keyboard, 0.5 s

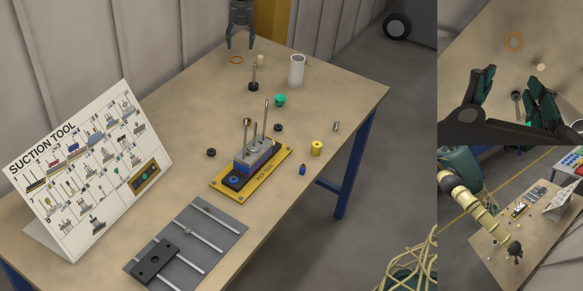R 84 927 1504, 1 100 -1, 100 -1 -5, 64. Base. Camera 1058, 0 69 72, 100 -1 0

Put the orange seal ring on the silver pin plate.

> a4 f68 w67
